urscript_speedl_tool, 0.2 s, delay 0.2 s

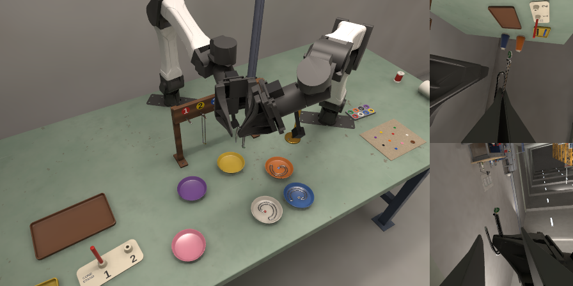R 61 514 528, 21 0 -98, 98 0 21, 47. L 63 490 493, -91 41 -10, 12 1 -99, 1. Camera 789, 0 73 69, 100 0 0

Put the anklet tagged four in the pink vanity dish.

speedl(in_tool([0.000, 0.000, 0.000, 0.00, 0.00, 0.00]), a=5) # right
rq_move(95) # right
speedl(in_tool([0.000, 0.000, 0.000, 0.00, 0.00, 0.00]), a=5) # left
rq_move(255) # left
